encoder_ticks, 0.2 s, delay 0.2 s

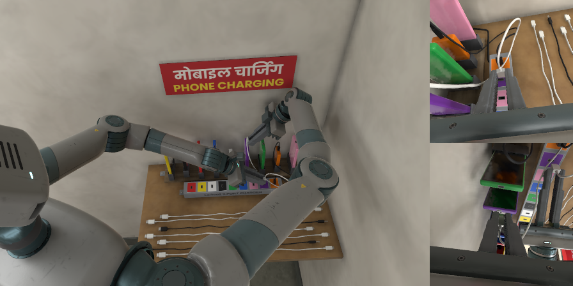R joints 75 27 -77 51 109 -81 -93, 748 -167 1053, -13 54 -83, -93 -35 -9, 11. L joints 69 2 -106 72 44 -26 34, 672 -236 929, 37 -63 -68, -89 -46 -6, 15. Torso joints 888. Base. Camera -13 -384 1962, 59 29 -76, 38 -92 -6
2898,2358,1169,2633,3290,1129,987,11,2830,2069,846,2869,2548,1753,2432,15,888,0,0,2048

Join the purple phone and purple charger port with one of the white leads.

2894,2345,1173,2606,3295,1126,973,0,2818,2072,850,2855,2536,1775,2430,0,887,0,0,2048
